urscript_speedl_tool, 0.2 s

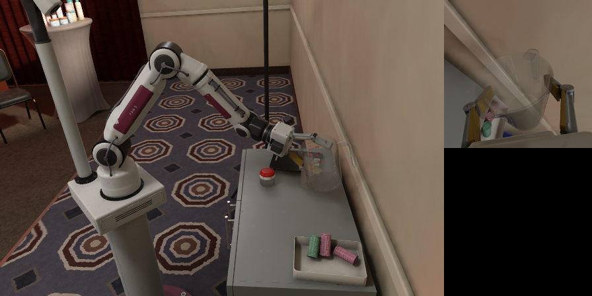R 278 601 950, 83 27 -49, 14 -95 -29, 112. Camera 853, -4 49 87, 100 7 0

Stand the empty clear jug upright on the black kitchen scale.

speedl(in_tool([0.221, -0.021, -0.110, 0.09, 0.41, 0.60]), a=5)
rq_move(77)
